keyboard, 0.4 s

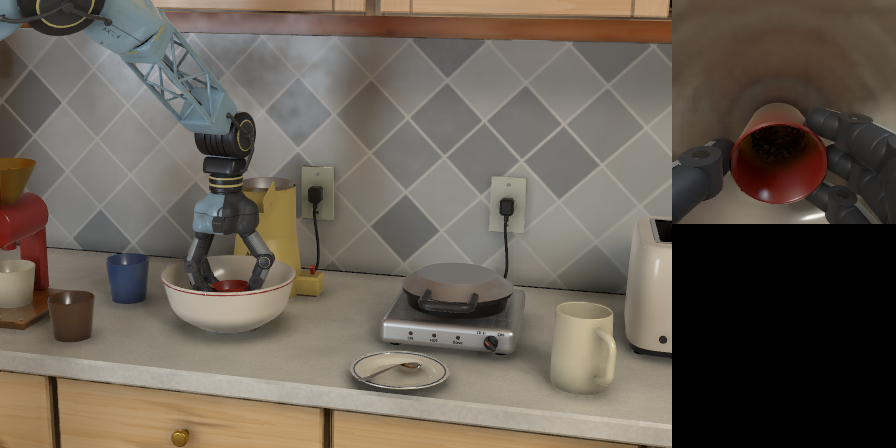R -190 531 1702, 0 100 0, -99 0 10, 64, tips 0 -48 176, 30 25 178, 0 39 178, -30 26 178. Camera 1512, 0 24 97, 100 -1 0

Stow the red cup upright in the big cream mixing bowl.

> f12 x16
